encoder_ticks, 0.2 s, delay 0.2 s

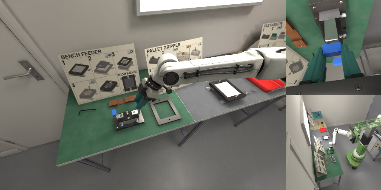R joints 56 87 -105 120 94 -48 -27, 798 79 144, 5 54 -84, -100 8 0, 30. Torso joints 511. Base. Head -22 50. Camera 513 167 567, 59 -23 -77, -37 -93 0
2690,3036,849,3417,3113,1502,1743,30,511,0,0,2048,1802,2622

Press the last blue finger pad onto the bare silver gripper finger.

2688,3029,840,3416,3101,1506,1747,0,511,0,0,2048,1801,2621
